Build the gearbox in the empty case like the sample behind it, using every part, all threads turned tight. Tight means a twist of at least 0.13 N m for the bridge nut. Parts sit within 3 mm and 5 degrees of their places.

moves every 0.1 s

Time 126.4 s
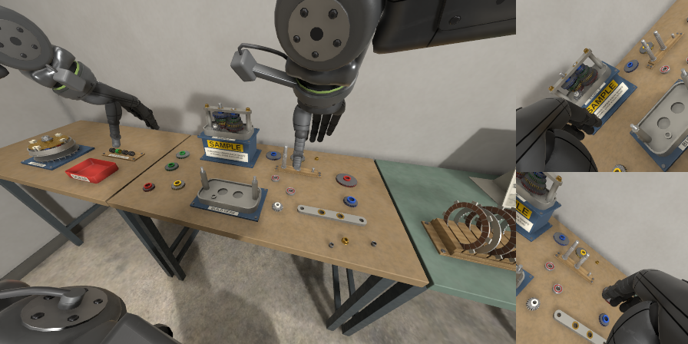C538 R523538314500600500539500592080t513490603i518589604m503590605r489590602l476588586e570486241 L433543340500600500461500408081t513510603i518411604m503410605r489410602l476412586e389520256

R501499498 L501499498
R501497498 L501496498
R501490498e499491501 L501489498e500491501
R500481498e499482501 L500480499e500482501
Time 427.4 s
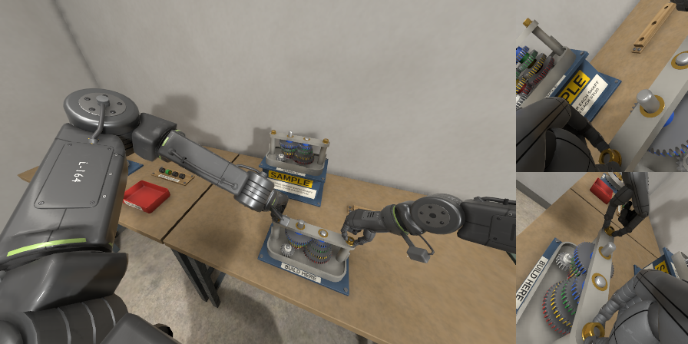C538 R566608312501600500424500565003t513528604i514551605m505537559r492534553l483533547e620532241 L518608331500600500435500424003t514471604i513447605m505463560r492466553l482467548e436530320

R501499499500529501500m500500497r500500498l501500498e476455507 L500499500500529499500t503471485i507531483m500500497r500500498l501499498e473520497
R501499498500528500500r500500498l500500498e477462507 L500499500500528499500r500500498l500500498
R500499498500528500500e487481504 L500499499500528500500i506530484m500500497r500500498l500500498
R499500498499527500500m501500498r500500498l500500498e505506498 L500499499500528500500
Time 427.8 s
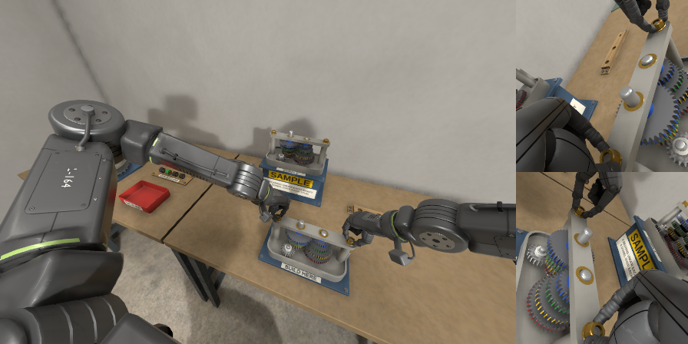C538 R567608311500600499450501587003t512528604i514551605m505537556r492534550l483533545e613519243 L518608331500600500413500451003t514471604i513448605m505463557r492467550l482467546e429534319

R500500499500528501500e516525495 L500499499500527500500m500500498r500500498l500500498
R501499499501528500500e518533496 L500499499500527500500m500500498e500496499
R501499499501532500500m500500498r499501498l500501499e516536500 L501499499501530500500e497511502
R501499499501538500500e509532508 L501499499501537500500m500500498r499499499l500499499e493533506
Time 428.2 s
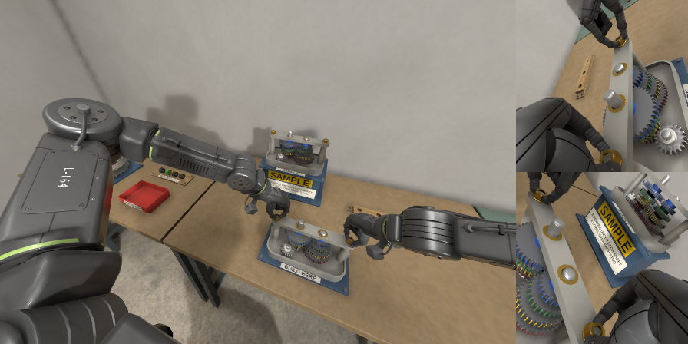C538 R566608312500600500485500599003t513528604i514551605m506537554r492534548l482533544e619529241 L518608331499600500401500485003t514471604i513448605m505463554r492467549l482467544e428533318

R501499499500544500500 L500499499500543500500
R501499499500545500500m500501499r500501499l500501500 L500499499499546499500
R500499499500543500500e481497530 L500499498499544499500
R500499499500537500500 L501499498500538499500t502470484m500499499r500499499l500499499
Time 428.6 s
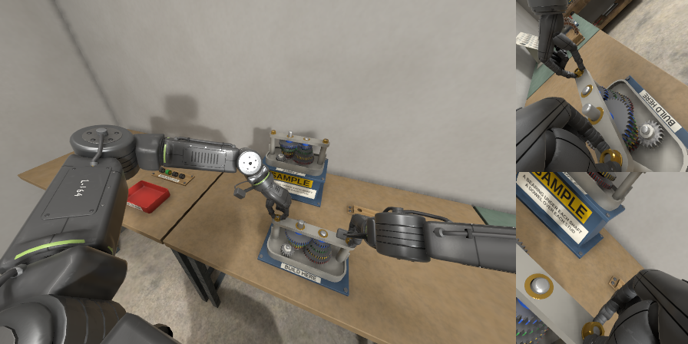C538 R566608312500600500538500593004t513528604i514551605m506538553r492535547l482534543e616534249 L518608331500600500407500538003t514471604i513448605m505463553r491466548l482466543e428546321

R500499498500531500500e479490524 L501499498500531499500
R500499498500526500500e479487521 L501499498500526500500
R501499498500523500500e477483519 L501499498500523500500
R501499498500522500500e477482517 L501498497501523501500
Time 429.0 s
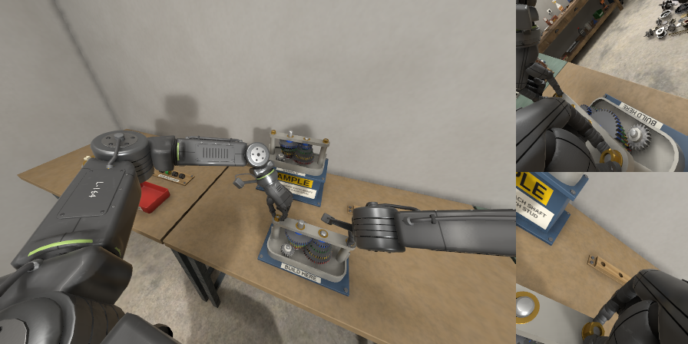C538 R566608312500600500566500575004t513528604i514551605m506538553r492535547l482534543e609529256 L518608331501600500424501565004t514471604i513448605m505462553r492465547l482465543e433550323

R501499498500522500500e476483516 L500499497501523501500
R501499498500522500500e475484515 L501499498501523501500
R501499498500522500500e475485514 L501499498500523501500
R501499498500519500500e478488512 L501498498500519500500
